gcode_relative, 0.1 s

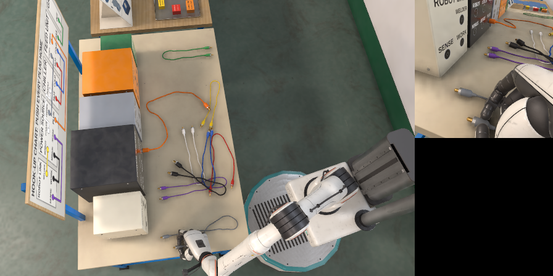R 723 -19 3, 46 -9 -88, -18 -98 1, 1, tips 24 50 155, 26 80 157, 9 64 89, -15 61 79, -31 60 72. Base. Camera 693 146 1683, -15 -35 -93, -94 33 3

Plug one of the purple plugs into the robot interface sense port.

G91 G1 X0.0 Y0.0 Z0.0 A0.0 B0.0 C0.0 S1.7
M100 (thumb) 0.1 -2.1 0.5
M100 (index) -0.3 2.0 0.6
